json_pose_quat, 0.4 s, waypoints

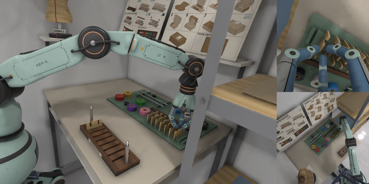R 524 -381 72, 0 0 -100, -4 100 0, 16, tips 0 -16 146, 14 8 146, -14 8 147. Base. Camera -11 -727 450, 60 71 -37, 78 -62 8
{"arm": {"position": [0.524, -0.381, 0.072], "rotation": [0.001, 0.018, -1.000, 0.000], "gripper": 0.016, "thumb": [0.000, -0.016, 0.146], "index": [0.014, 0.008, 0.146], "middle": [-0.014, 0.008, 0.147]}, "base": [0.000, 0.000, 0.000]}

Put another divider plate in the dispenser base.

{"arm": {"position": [0.524, -0.382, 0.061], "rotation": [-0.002, 0.017, -1.000, 0.002], "index": [0.014, 0.008, 0.147]}}
